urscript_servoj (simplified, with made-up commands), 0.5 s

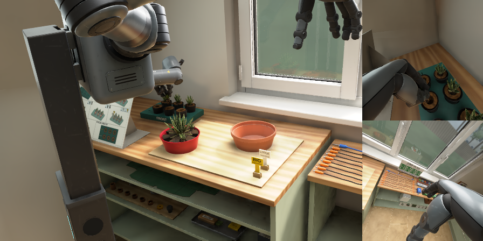R joints 87 146 -72 136 113 -60 12, 382 -449 1361, 0 0 -100, 100 0 0, 96, tips 17 -13 122, 29 106 123, 6 107 125, -18 107 121. L joints 1 38 -3 79 -2 -86 130, 454 617 942, 29 17 -94, 53 -85 1, 1, tips 18 -34 123, 24 -49 124, 6 -54 125, -14 -43 56. Torso joints 844. Base. Camera -189 -998 1520, 37 84 -39, 89 -44 -10
right: servoj([1.5134, 2.5536, -1.2537, 2.3767, 1.9656, -1.0442, 0.2113])
right: rq_move(0)
right: set_thumb([0.017, -0.013, 0.122])
right: set_index([0.029, 0.106, 0.123])
right: set_middle([0.006, 0.107, 0.125])
right: set_ring([-0.018, 0.107, 0.121])
left: servoj([0.0229, 0.6567, -0.0494, 1.3801, -0.0410, -1.4925, 2.2664])
left: rq_move(252)
left: set_thumb([0.018, -0.034, 0.123])
left: set_index([0.024, -0.049, 0.124])
left: set_middle([0.006, -0.054, 0.125])
left: set_ring([-0.014, -0.043, 0.056])
set_torso([0.844])
set_base([0.000, 0.000, 0.0000])

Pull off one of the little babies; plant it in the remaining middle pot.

right: set_index([0.029, 0.106, 0.124])
left: servoj([0.0557, 0.6405, -0.0717, 1.2674, -0.0542, -1.4175, 2.2912])
left: rq_move(255)
left: set_thumb([0.017, -0.043, 0.120])
left: set_index([0.024, -0.047, 0.123])
left: set_middle([0.006, -0.046, 0.121])
left: set_ring([-0.013, -0.042, 0.057])
set_base([0.000, 0.000, -0.0002])
